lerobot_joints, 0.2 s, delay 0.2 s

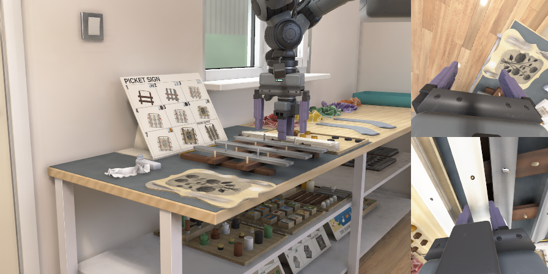R joints 68 51 -115 114 -55 -28 -8, 302 -250 58, -1 0 -100, 43 90 0, 42. L joints 93 68 -125 135 -65 -21 52, 278 305 182, 0 0 -100, 98 -18 0, 94. Torso joints 593. Base. Camera 195 1369 354, 24 -95 -19, -97 -24 0
{"right_j1.pos": 68.0, "right_j2.pos": 51.2, "right_j3.pos": -115.3, "right_j4.pos": 114.1, "right_j5.pos": -54.6, "right_j6.pos": -28.5, "right_j7.pos": -7.9, "right_grip.pos": 45, "left_j1.pos": 93.4, "left_j2.pos": 68.1, "left_j3.pos": -124.9, "left_j4.pos": 134.6, "left_j5.pos": -65.4, "left_j6.pos": -20.6, "left_j7.pos": 51.5, "left_grip.pos": 100, "t1.pos": 593.2, "forward.pos": 0.0, "left.pos": 0.0, "turn_left.pos": 0.0}

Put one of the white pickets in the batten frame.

{"right_j1.pos": 67.0, "right_j2.pos": 50.7, "right_j3.pos": -115.5, "right_j4.pos": 112.8, "right_j5.pos": -53.4, "right_j6.pos": -28.7, "right_j7.pos": -9.0, "right_grip.pos": 32, "left_j1.pos": 93.4, "left_j2.pos": 68.1, "left_j3.pos": -124.9, "left_j4.pos": 134.6, "left_j5.pos": -65.4, "left_j6.pos": -20.6, "left_j7.pos": 51.5, "left_grip.pos": 100, "t1.pos": 593.2, "forward.pos": 0.1, "left.pos": 0.1, "turn_left.pos": 0.0}
